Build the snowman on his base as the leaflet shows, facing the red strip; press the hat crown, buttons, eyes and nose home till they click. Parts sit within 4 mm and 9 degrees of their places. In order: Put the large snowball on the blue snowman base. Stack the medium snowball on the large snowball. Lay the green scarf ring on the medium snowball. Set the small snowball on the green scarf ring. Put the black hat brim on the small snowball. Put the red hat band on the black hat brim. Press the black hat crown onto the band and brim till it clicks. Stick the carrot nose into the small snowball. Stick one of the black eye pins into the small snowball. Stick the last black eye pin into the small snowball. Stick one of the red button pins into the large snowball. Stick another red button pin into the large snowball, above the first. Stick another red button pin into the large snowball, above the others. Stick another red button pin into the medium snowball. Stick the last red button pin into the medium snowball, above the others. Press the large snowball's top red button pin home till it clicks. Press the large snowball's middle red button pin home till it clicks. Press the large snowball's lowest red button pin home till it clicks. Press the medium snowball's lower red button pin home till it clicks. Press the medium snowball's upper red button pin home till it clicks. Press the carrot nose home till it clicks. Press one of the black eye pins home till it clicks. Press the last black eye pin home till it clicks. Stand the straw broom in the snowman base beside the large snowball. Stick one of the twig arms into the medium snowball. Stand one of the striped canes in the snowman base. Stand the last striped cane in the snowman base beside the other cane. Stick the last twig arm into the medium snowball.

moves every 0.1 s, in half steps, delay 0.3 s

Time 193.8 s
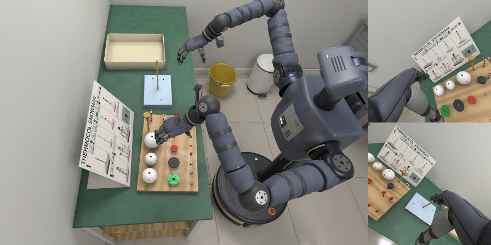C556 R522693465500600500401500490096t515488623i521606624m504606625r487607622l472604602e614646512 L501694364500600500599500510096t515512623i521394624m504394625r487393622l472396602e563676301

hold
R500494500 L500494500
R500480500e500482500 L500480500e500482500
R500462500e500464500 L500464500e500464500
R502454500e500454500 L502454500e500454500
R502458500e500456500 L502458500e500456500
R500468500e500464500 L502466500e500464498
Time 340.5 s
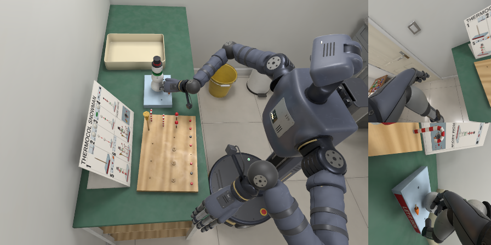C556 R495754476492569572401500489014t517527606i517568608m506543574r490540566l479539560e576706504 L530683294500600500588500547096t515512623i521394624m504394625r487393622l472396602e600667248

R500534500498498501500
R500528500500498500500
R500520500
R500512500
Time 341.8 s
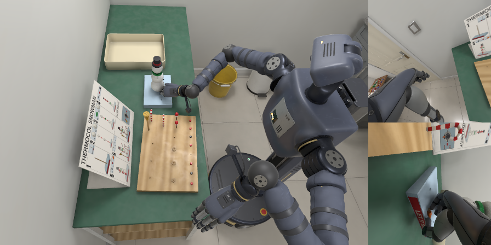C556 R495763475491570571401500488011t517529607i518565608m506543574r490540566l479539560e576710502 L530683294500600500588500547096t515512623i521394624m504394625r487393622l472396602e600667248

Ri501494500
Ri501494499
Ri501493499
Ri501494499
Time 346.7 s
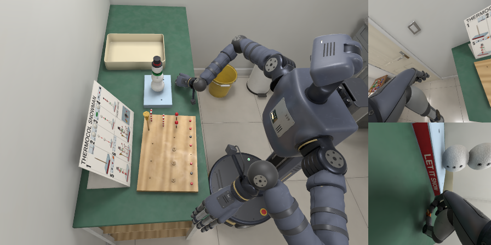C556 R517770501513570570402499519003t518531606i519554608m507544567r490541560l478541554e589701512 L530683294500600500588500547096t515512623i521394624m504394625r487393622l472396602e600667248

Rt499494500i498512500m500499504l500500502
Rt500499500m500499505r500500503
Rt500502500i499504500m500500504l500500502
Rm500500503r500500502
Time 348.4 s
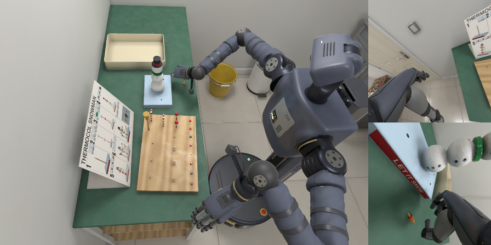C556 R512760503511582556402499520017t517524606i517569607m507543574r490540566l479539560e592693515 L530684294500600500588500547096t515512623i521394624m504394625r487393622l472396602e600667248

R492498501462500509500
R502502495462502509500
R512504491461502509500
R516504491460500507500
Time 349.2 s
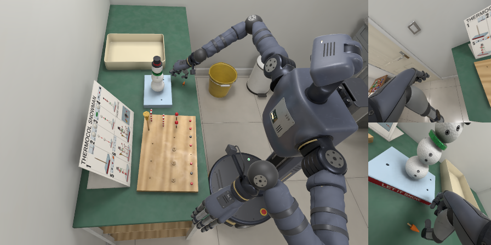C556 R509760502501600507402499521017t517524606i517569607m507543574r490540566l479539560e601676520 L530683294500600500588500547096t515512623i521394624m504394625r487393622l472396602e600667248

R522506489476502505500
R522508489486500503500
R514504492492500501500
R507502497
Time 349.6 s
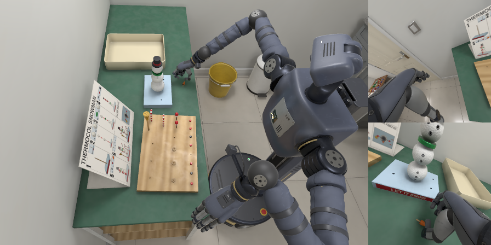C556 R514762499495598479403500522017t517524606i517569607m507543574r490540566l479539560e604669520 L530683294500600500588500547096t515512623i521394624m504394625r487393622l472396602e600667248

R502500499500500500500
hold
hold
R501518502500504500500
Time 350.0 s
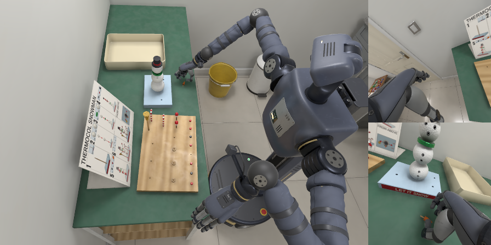C556 R517762497494596474403500523017t517524606i517569607m507543574r490540566l479539560e605667520 L530683294500600500588500547096t515512623i521394624m504394625r487393622l472396602e600667248

R503534503500506500500
R503540503500506500500
R501534504500506500500
R501526502
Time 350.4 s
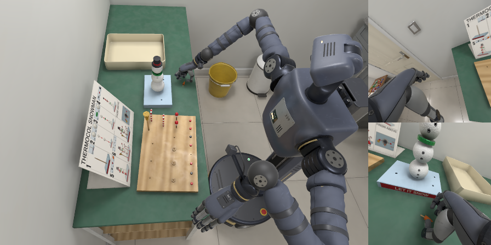C556 R517765497493596474403500524017t517524606i517569607m507543574r490540566l479539560e605668520 L530683294500600500588500547096t515512623i521394624m504394625r487393622l472396602e600667248

R500520500
hold
hold
R500504500t500503501i500496501
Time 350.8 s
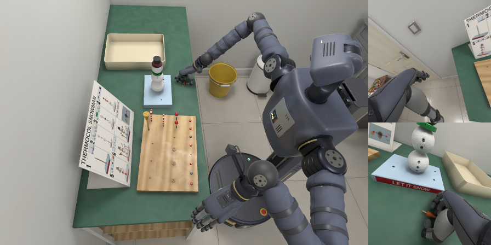C556 R517771498493596475404500527017t517524606i517569607m507543574r490540566l479539560e603673520 L530683294500600500588500547096t515512623i521394624m504394625r487393622l472396602e600667248

Rt500504501
Ri500495500
Rt500504500i500495500
Ri501495500
Ri501495500
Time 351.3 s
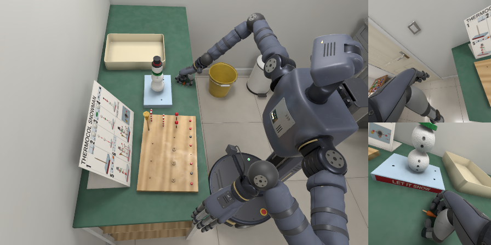C556 R517772498492596475404500527014t517526606i517566608m507543574r490540566l479539560e603674520 L530683294500600500588500547096t515512623i521394624m504394625r487393622l472396602e600667248

Rt500503500i501495500
Rt500503500i500495500
Rt500504500i500495500
Rt500504500i500495500
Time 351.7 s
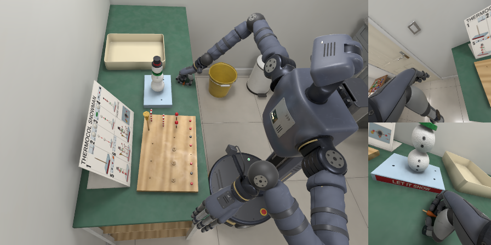C556 R517772498493596475404500527007t518530606i518561608m507543574r490540566l479539560e603674520 L530684294500600500588500547096t515512623i521394624m504394625r487393622l472396602e600667248

Rt500501500i500499499
Rt500502499i500497498m500500497r500500498l500501498
Rr500500497l500500497
Rt500503499i501496498m500500497
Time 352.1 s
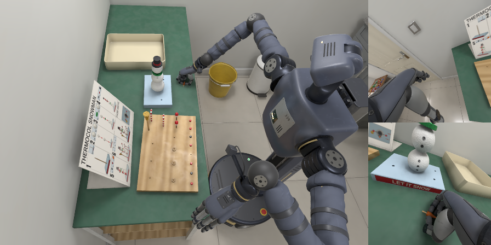C556 R517772498492596475404499527002t518533606i519556608m507543574r490540566l479539560e603674520 L530683294500600500588500547096t515512623i521394624m504394625r487393622l472396602e600667248

Rm500500497r500500497l501500498
Rm500500497r500500497l501501498
hold
R500502500m500500497r500500497l500500498
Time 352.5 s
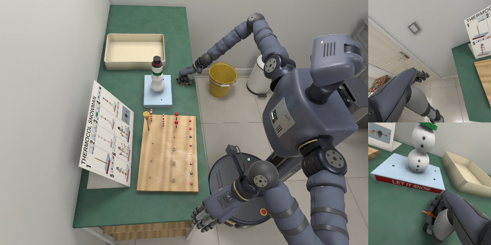C556 R517772498492596475404500527001t518534606i519556608m507543572r490540563l479539557e603674520 L530683294500600500588500547096t515512623i521394624m504394625r487393622l472396602e600667248

R500492500
R500482500m500500497r500501498l500501498
R500476500m500501498
R498474501t500501499i500497499m500501499r500502499
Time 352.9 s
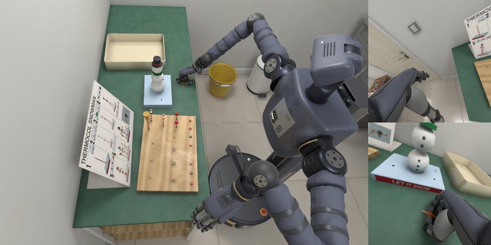C556 R517772498493596475404500527001t518534606i519556608m507543568r490540560l479540554e603674520 L530683294500600500588500547096t515512623i521394624m504394625r487393622l472396602e600667248

R489472504497504499500m500500501r500501500l500500501
R479470506495508498500m500500502r500500501
R473466509491514493500
R473464507487522488500
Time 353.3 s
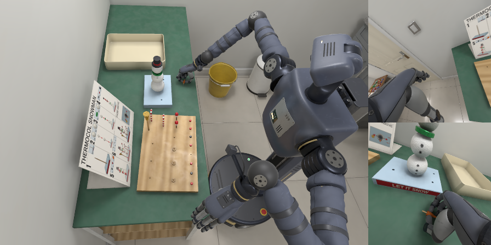C556 R517767498493596475404500527001t518534606i519556608m507544565r490541558l479541553e604671520 L530683294500600500588500547096t515512623i521394624m504394625r487393622l472396602e600667248

R475464503483526485500
R478466500481528484500
R480468497481528486500
R481470497481528486500
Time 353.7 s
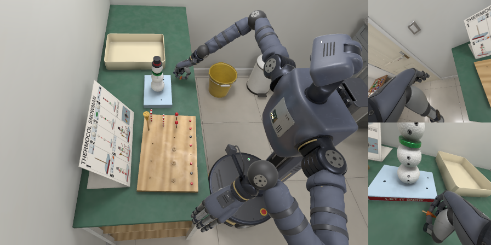C556 R512760499495595468408508539001t518534606i518556608m507544567r490541559l478541554e604670520 L530683294500600500588500547096t515512623i521394624m504394625r487393622l472396602e600667248

R483470494481528486500
R484470493481528484500
R484472493481528486500
R486474493481528486500
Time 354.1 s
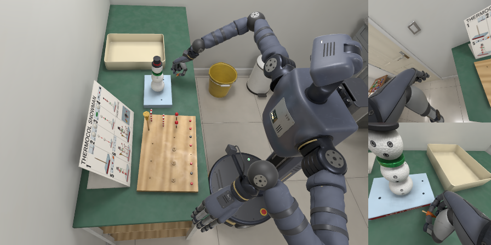C556 R508753498497589455420525555001t518534606i518556608m507544567r490541559l478541554e602672520 L530683294500600500588500547096t515512623i521394624m504394625r487393622l472396602e600667248

R486474493481528486500
R487472490483528483500
R487474490483528483500
R487474488481528486500
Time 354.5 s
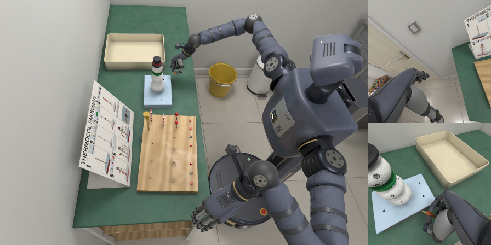C556 R504747496496583444436541565001t518534606i518556608m507544567r490541559l478541554e600676520 L530683294500600500588500547096t515512623i521394624m504394625r487393622l472396602e600667248

R488474487481528486500
R490472487481526486500
R489474483481526486500e481510495
R488472481483528485500
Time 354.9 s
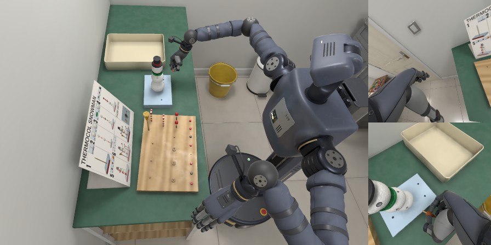C556 R501741494492575434456556570001t518534606i518556608m507544567r490541559l478541554e597680519 L530683294500600500588500547096t515512623i521394624m504394625r487393622l472396602e600667248

R487470479483528483500
R489470477481528484500
R486466469482524488500
R484462461487520490500
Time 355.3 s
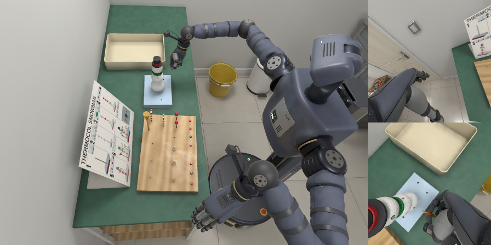C556 R499734490485567428477569569001t518534606i518556608m507544567r490541559l478541554e593682518 L530683294500600500588500547096t515512623i521394624m504394625r487393622l472396602e600667248

R486468458493512492500
R488480464497504497500
R494492479
hold
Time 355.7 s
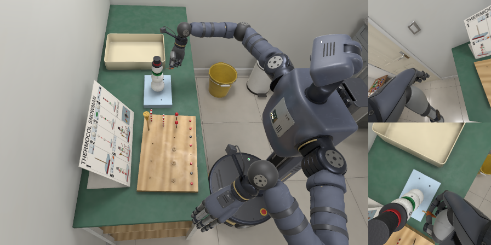C556 R496727483478561423495578563001t518534606i518556608m507544567r490541559l478541554e588685516 L530683294500600500588500547096t515512623i521394624m504394625r487393622l472396602e600667248

R500500500
hold
hold
R496498501500504500500
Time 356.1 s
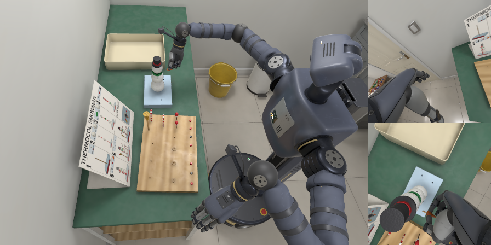C556 R494725479478560423496578562001t518534606i518556608m507544567r490541559l478541554e585686515 L530683294500600500588500547096t515512623i521394624m504394625r487393622l472396602e600667248

R491498504500506500500
R488498503500506500500
R487500501
R488502498
R490504497
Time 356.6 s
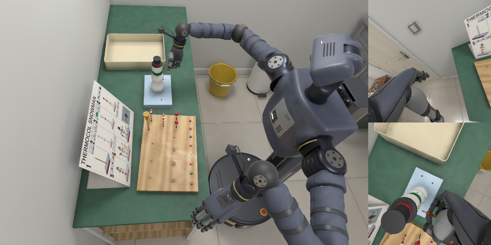C556 R493725479477560424497578562001t518534606i518556608m507544567r490541559l478541554e584687514 L530683294500600500588500547096t515512623i521394624m504394625r487393622l472396602e600667248

R493502499
hold
hold
hold
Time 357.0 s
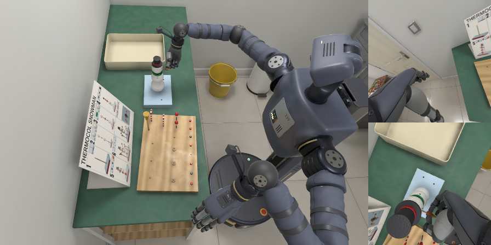C556 R491725479476560424498578562001t518534606i518556608m507544567r490541559l478541554e582688513 L530683294500600500588500547096t515512623i521394624m504394625r487393622l472396602e600667248

hold
R498500501
R496500500
R493500499
R491500499
hold
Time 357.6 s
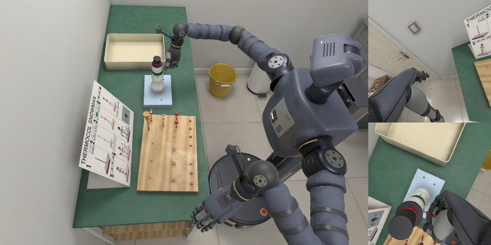C556 R490725479476560424498578562001t518534606i518556608m507544567r490541559l478541554e582688513 L530683294500600500588500547096t515512623i521394624m504394625r487393622l472396602e600667248

hold
hold
hold
hold
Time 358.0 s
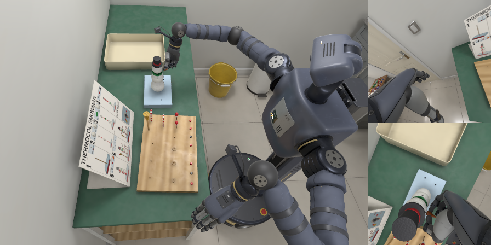C556 R489725479476560424498578562001t518534606i518556608m507544567r490541559l478541554e580689512 L530683294500600500588500547096t515512623i521394624m504394625r487393622l472396602e600667248

R498500501
R494500500
hold
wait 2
Rt500500499i500498499
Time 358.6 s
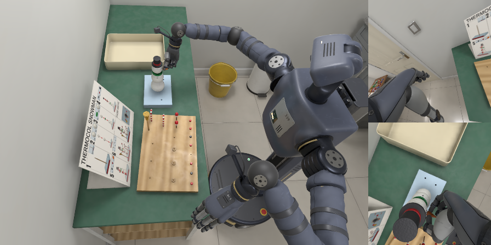C556 R488725479476560424498578562001t518534606i518556608m507544567r490541559l478541554e580689512 L530683294500600500588500547096t515512623i521394624m504394625r487393622l472396602e600667248

Rt499500500i500499500
Rt500499500i500502500
Rt500497501i499503500
Rt501495501i500504500
Rt500492500i499509500m500500502r500500502l500500501
Rt500493500i499510499m500499504r500499504l500500502
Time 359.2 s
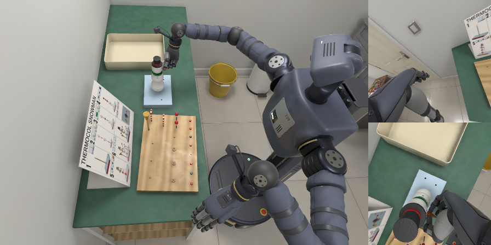C556 R488725479475560424498578562003t517533606i518557608m507544567r490541559l478541554e580689512 L530683294500600500588500547096t515512623i521394624m504394625r487393622l472396602e600667248

Rt499497499m500499505r500499505l500500503
Rm500500504l500500502
Rm499500503l500500502
Rr500500501l501498503
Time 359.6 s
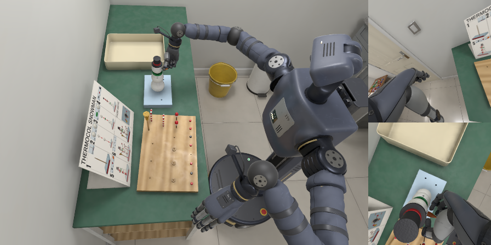C556 R488725479476560424498578562015t517525607i517566608m507544569r490541561l478541555e579689512 L530683294500600500588500547096t515512623i521394624m504394625r487393622l472396602e600667248

Rr500500501
Rl500499501
hold
hold
R520500501
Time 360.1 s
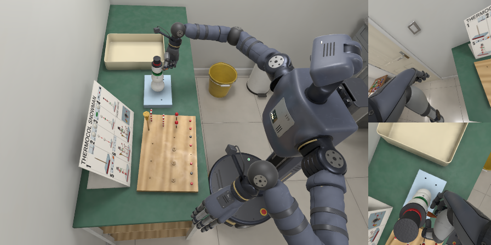C556 R488725479476560424498578562016t517525606i517569607m506543574r490540566l479539559e579689512 L530683294500600500588500547096t515512623i521394624m504394625r487393622l472396602e600667248

R540498499
R552496486
R552492464501498502500
R542488434506488504500
R529484411512478508500
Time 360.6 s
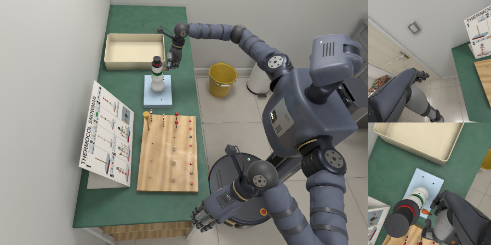C556 R493725479475560424498578562016t517525606i517569607m506543574r490540566l478539559e583687514 L530684294500600500588500547096t515512623i521394624m504394625r487393622l472396602e600667248

R517484407516472509500
R512486411517470510500
R510488418517468510500e460516481
R510492423517468510500
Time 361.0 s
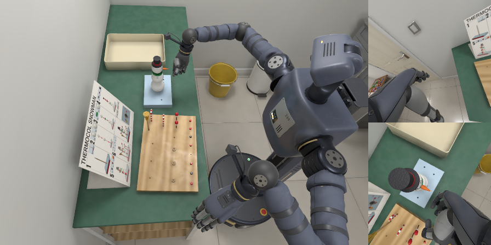C556 R502723464481564425488574566016t517525606i517569607m506543574r490540566l478539559e588685516 L530683294500600500588500547096t515512623i521394624m504394625r487393622l472396602e600667248

R507492426519468510500
R508492428519468510500
R507494431518468512500
R506494433518468512500
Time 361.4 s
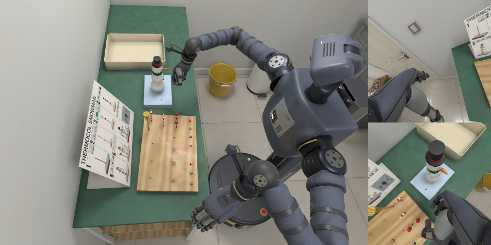C556 R504721447492572432467563570016t517525606i517569607m506543574r490540566l478539559e579689512 L530683294500600500588500547096t515512623i521394624m504394625r487393622l472396602e600667248

R506494435517468510500
R506496435517468510500
R506498435519470510500
R506498435520470512500
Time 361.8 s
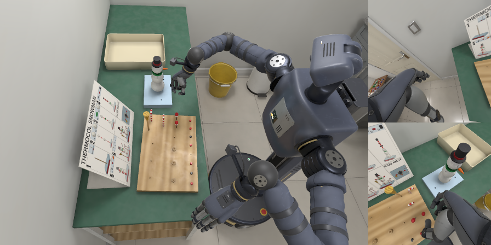C556 R506720433501581441446550568016t517525606i517569607m506543574r490540566l478539559e569693505 L530683294500600500588500547096t515512623i521394624m504394625r487393622l472396602e600667248

R507500437518468512500
R508500439517468510500e460496458
R508500439517468510500
R507502437517468510500
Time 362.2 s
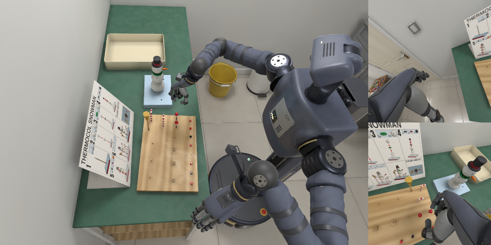C556 R507719419506589454427535559016t517525606i517569607m506543574r490540566l478539559e559695496 L530684294500600500588500547096t515512623i521394624m504394625r487393622l472396602e600667248

R509504436520470512500
R508504439520470512500
R510506438517468510500
R510508438517468510500
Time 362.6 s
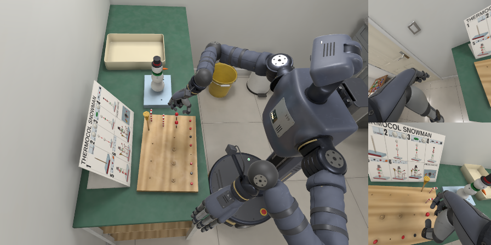C556 R509720407508594468413523544016t517525606i517569607m506543574r490540566l478539559e550694486 L530683294500600500588500547096t515512623i521394624m504394625r487393622l472396602e600667248

R510510438518468512500
R510510438518470512500e472488446
R509512436517470510500
R511516435519468510500
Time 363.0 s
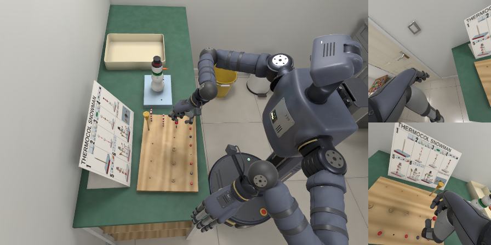C556 R511722394506598483404510525016t517525606i517569607m506543574r490540566l478539559e543694475 L530683294500600500588500547096t515512623i521394624m504394625r487393622l472396602e600667248

R513520437517468510500
R515522436518468512500
R515526436518468512500
R515532436517468510500
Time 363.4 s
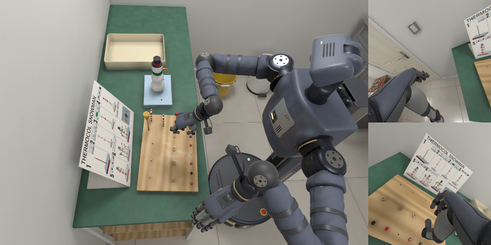C556 R513725381501600498400501502016t517525606i517569607m506543574r490540566l478539559e537692462 L530683294500600500588500547096t515512623i521394624m504394625r487393622l472396602e600667248

R518540437517470510500e492500443
R520550438517470510500e495502444
R522562442518468512500
R524574447517470510500
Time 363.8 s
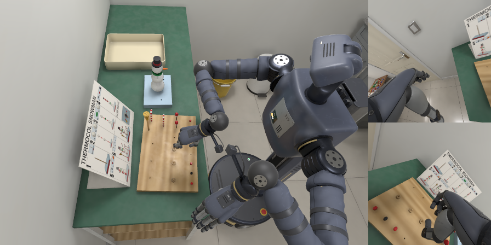C556 R516731367491599510403494478016t517525606i517569607m506543574r490540566l478539559e534692450 L530683294500600500588500547096t515512623i521394624m504394625r487393622l472396602e600667248

R527584459512478508500
R526588474506486504500e512538471
R521572487e511532485
R514550497
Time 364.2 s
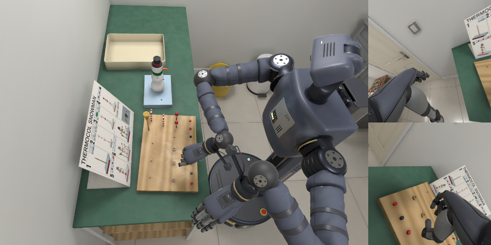C556 R520745356480596520410491457016t517525606i517569607m506543574r490540566l478539559e534695437 L530684294500600500588500547096t515512623i521394624m504394625r487393622l472396602e600667248

R508526499
R503508501500500500500
hold
hold
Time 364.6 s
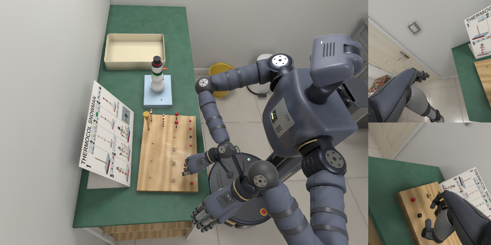C556 R524759353478595521412491453016t517525606i517569607m506543574r490540566l478539559e537702433 L530683294500600500588500547096t515512623i521394624m504394625r487393622l472396602e600667248

hold
R500514500
R500526500501500502500
R500528500
R500522500
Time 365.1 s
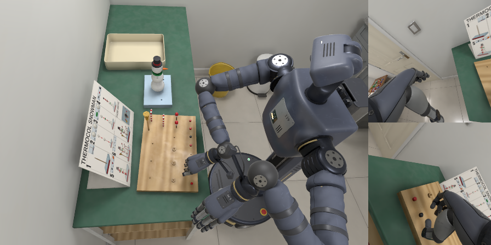C556 R524759353478595521412490453016t517525606i517569607m506543574r490540566l478539559e537703433 L530683294500600500588500547096t515512623i521394624m504394625r487393622l472396602e600667248

R500520500
R501516502
hold
hold
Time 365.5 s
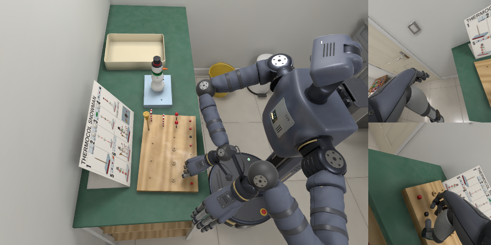C556 R524765353478595522412490453016t517525606i517569607m506543574r490540566l478539559e538705433 L530684294500600500588500547096t515512623i521394624m504394625r487393622l472396602e600667248

R500502500t501503501i500496500
Rt501504501i500495500
hold
Ri501495500
Rt501502500i501495500
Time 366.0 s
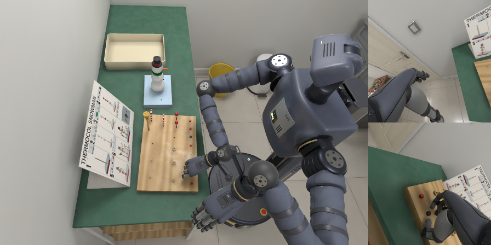C556 R524766353478595522412490453016t516526606i517569607m506543574r490540566l478539559e539706432 L530683294500600500588500547096t515512623i521394624m504394625r487393622l472396602e600667248

Rt501502500i501495500
Rt500503500i500495500
R498502501t500503500i500495500
Rt500503500i500495500
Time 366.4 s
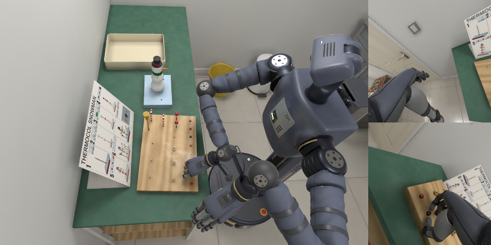C556 R524766353478595522412490453009t517529606i518563608m506543574r490540566l478539559e539706432 L530683294500600500588500547096t515512623i521394624m504394625r487393622l472396602e600667248

Rt501503501i501495500
Rt501499500i500499499
Rt501501499i501497498m500500499r500500499
Rt501502498m501500497r500500497l501501497
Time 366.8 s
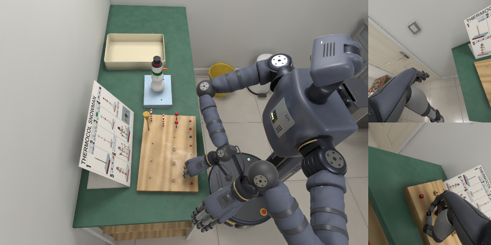C556 R524766353478595522412490453003t517533606i518558608m506543574r490540566l478539559e539706433 L530683294500600500588500547096t515512623i521394624m504394625r487393622l472396602e600667248

Rt501503499i501496498
Rt500503499m500500497r500500497
Rm500500497r500500497l500500498
Rm500500497l500500498
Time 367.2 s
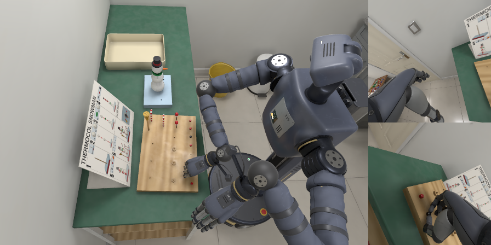C556 R524766353478595522412490453002t517533605i519557608m506543572r490540564l478539558e539706433 L530683294500600500588500547096t515512623i521394624m504394625r487393622l472396602e600667248

R500500500m500500497r500500497l500500498
R500490500
R500480500m500501497r499501498l500501498e494486500
R500474500e492482501
